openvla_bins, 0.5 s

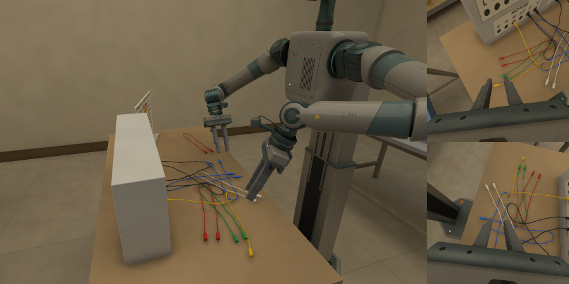R 45 36 1168, 18 98 -7, -92 15 -37, 34. L 110 146 731, -39 83 40, 11 -39 91, 34. Base. Camera 646, 1 -92 -40

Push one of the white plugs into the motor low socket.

168 180 70 121 62 92 67 149 128 102 128 142 128 67 128 128 128
